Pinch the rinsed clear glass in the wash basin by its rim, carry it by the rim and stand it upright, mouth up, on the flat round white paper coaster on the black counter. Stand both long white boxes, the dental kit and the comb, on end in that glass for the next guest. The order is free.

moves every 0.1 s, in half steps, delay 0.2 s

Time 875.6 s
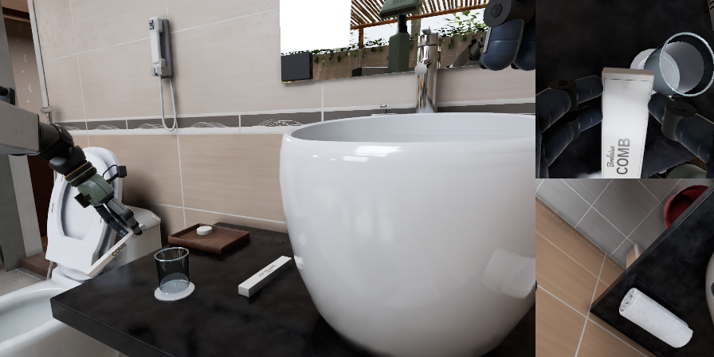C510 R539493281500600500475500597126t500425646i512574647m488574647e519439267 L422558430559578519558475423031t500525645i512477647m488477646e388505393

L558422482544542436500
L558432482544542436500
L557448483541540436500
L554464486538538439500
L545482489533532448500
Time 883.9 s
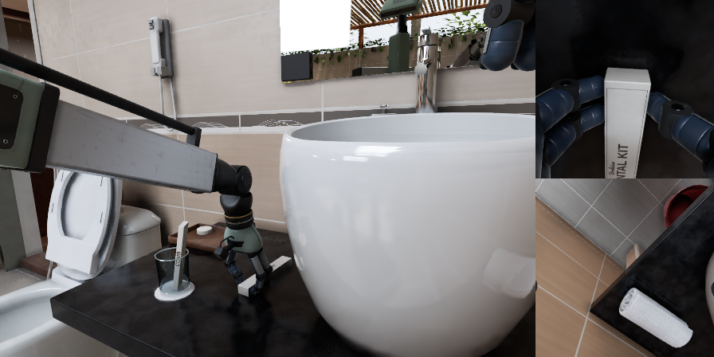C510 R539493281500600500475500597126t500425646i512574647m488574647e519439267 L486593420508599511418500557026t500522645i512479646m488479646e469524393

L500444497m500506498
L499444499
L499460499
hold
hold
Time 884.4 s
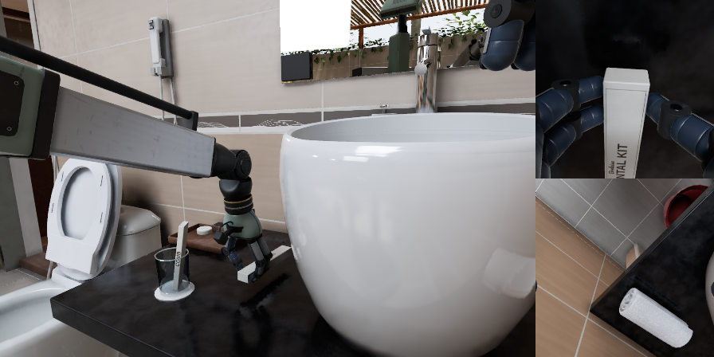C510 R539493281500600500475500597126t500425646i512574647m488574647e519439267 L486584420508599511418500557026t500522645i512479646m488479646e469516393

hold
L490478501490490493500
L480458503477476486500
L463434506463460480500
L453418504452448475500
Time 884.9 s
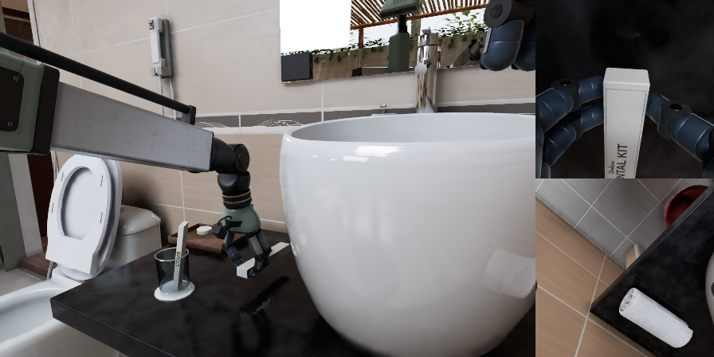C510 R539493281500600500475500597126t500425646i512574647m488574647e519439267 L484580421511599507415506552026t500522645i512479646m488479646e466513395

L445408507448442470500
L439404507446438469500
L435406508445438470500
L432408508443436469500
L429412508445438467500
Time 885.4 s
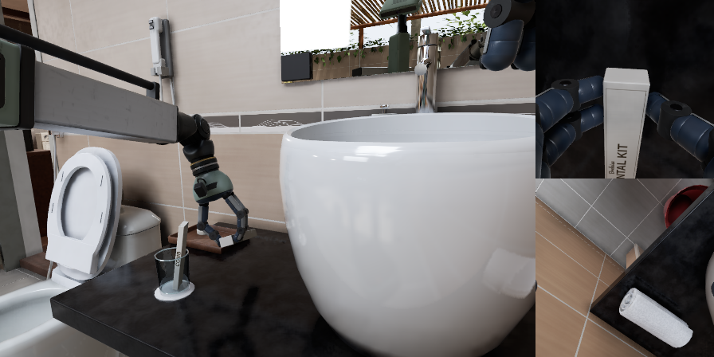C510 R539493281500600500475500597126t500425646i512574647m488574647e519439267 L473561422535591479407536503026t500522645i512479646m488479646e444501411

L426414508445438467500
L425418507443440466500
L425424504443440466500
L426432503443442463500
L428438501442442462500
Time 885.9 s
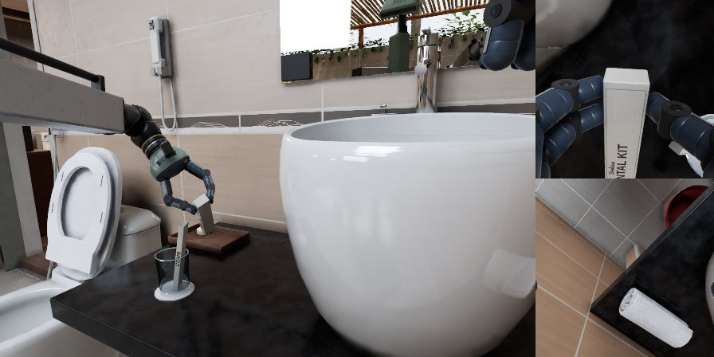C510 R539493281500600500475500597126t500425646i512574647m488574647e520439267 L458542424568566469431545444026t500522645i512479646m488479646e414498418

L431446499442444462500
L436456496439446462500
L443468494441446463500
L453478493442448465500
L466490492452456472500
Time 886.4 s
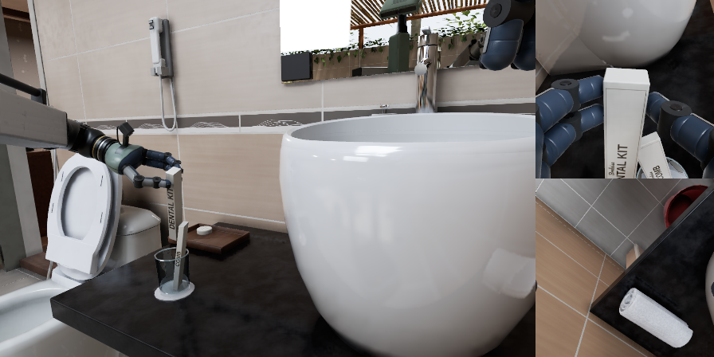C510 R539493281500600500475500597126t500425646i512574647m488574647e519439267 L444531424593531483475523406026t500522645i512479646m488479646e389506410

L477498492463466477500
L487500493479480487500
hold
hold
hold
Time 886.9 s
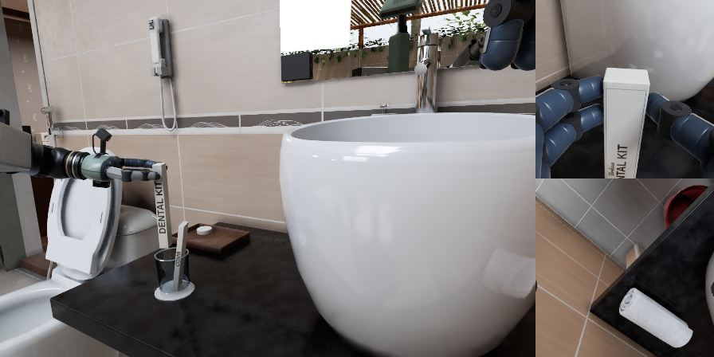C510 R539493281500600500475500597126t500425646i512574647m488574647e519439267 L439529424599514500500499400026t500522645i512479646m488479646e382514399

hold
hold
L501498499
L501500499
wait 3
L500516497
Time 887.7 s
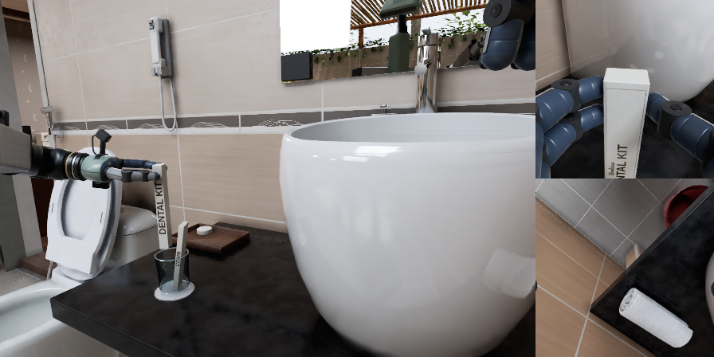C510 R539493281500600500475500597126t500425646i512574647m488574647e519439267 L439530424599514500500499400026t500522645i512479646m488479646e382514400

L499538496500498500500
L497558497
L499566499
L499572499500500500500
L499570499
L499558499
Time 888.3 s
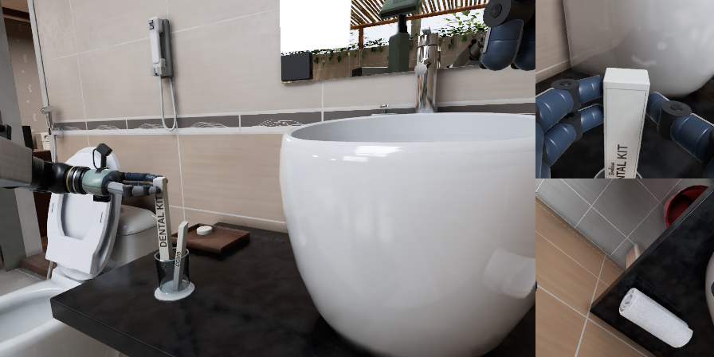C510 R539493281500600500475500597126t500425646i512574647m488574647e519439267 L438540423599514501501499400026t500522645i512479646m488479646e381525400

L499544499
L499532499
L500524497
L500514497
Lt500493498i500506498
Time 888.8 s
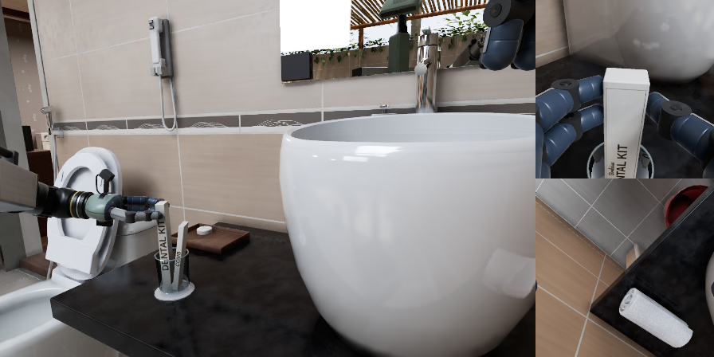C510 R539493281500600500475500597126t500425646i512574647m488574647e519439267 L438552424599514500501499400026t500522645i512479646m488479646e381534400

hold
hold
hold
hold
L500496500
hold
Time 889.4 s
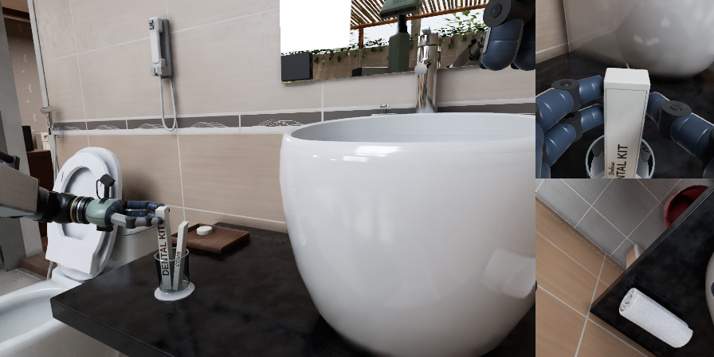C510 R539493281500600500475500597126t500425646i512574647m488574647e519439267 L438554424599514500501499400026t500522645i512479646m488479646e381535400

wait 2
Lt500496499i500503499m500503499
Lt500499500i500501500m500501500
Lt500502500i500498500m500498500
Lt500504500i500496500m500496500
Lt500506500i500493500m500493500
Lt500506500
Lt500504500
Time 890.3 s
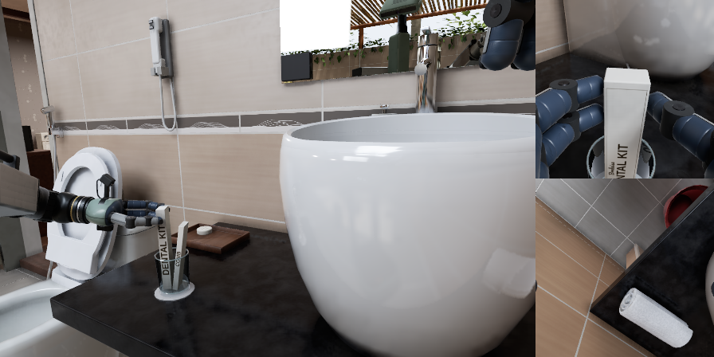C510 R539493281500600500475500597126t500425646i512574647m488574647e519439267 L438554424599514500501499400032t500525645i512477646m488476646e381534400

hold
L490494499
L473488499
L453478499
L443466497
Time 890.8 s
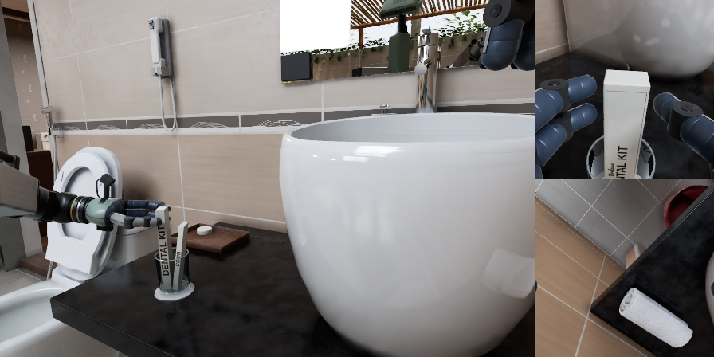C510 R539493281500600500475500597126t500425646i512574647m488574647e519439267 L437553424599514501501499400042t500530645i512472646m488472646e380534400

L436454499
L434440499
L436438499
L448446499
L465462499
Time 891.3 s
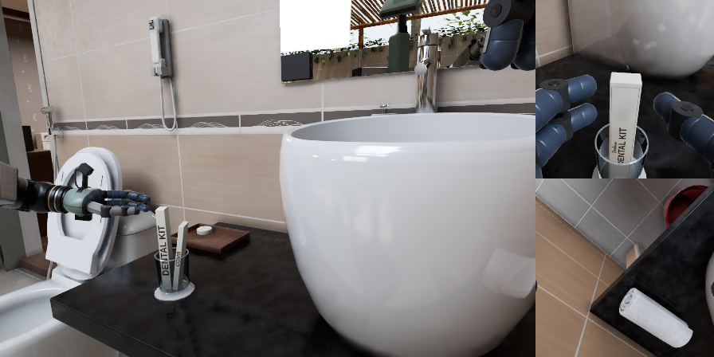C510 R539493281500600500475500597126t500425646i512574647m488574647e519439267 L424544424599514501501499400042t500530645i512472646m488472646e368525400

L482478499
hold
hold
hold
hold
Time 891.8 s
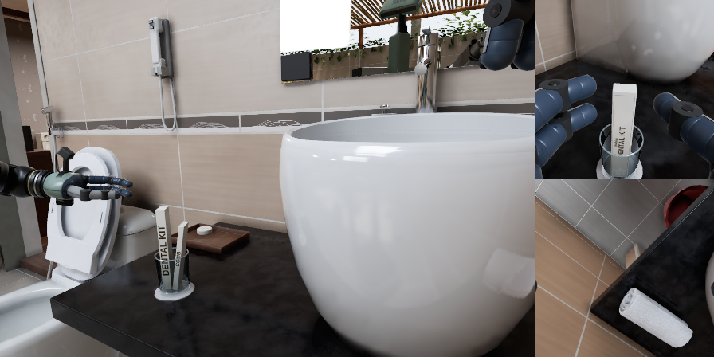C510 R538493281500600500475500597126t500425646i512574647m488574647e519439267 L418538424599514501501499400042t500530645i512472646m488472646e364521400

hold
hold
hold
hold
hold
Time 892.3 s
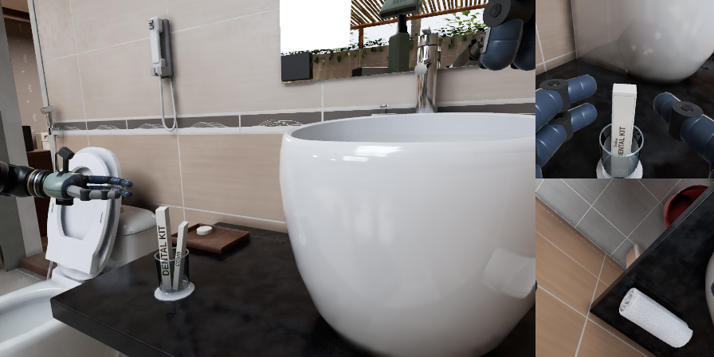C510 R538493281500600500475500597126t500425646i512574647m488574647e519439267 L418538424599514500501499400042t500530645i512472646m488472646e364522400

hold
hold
hold
hold
hold
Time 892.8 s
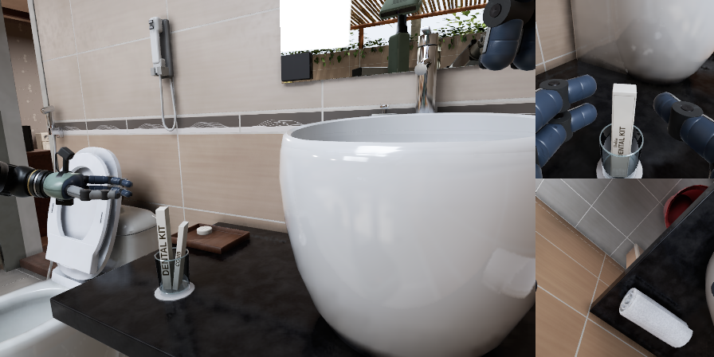C510 R538493281500600500475500597126t500425646i512574647m488574647e519439267 L418538424599514500501499400042t500530645i512472646m488472646e364522400

done
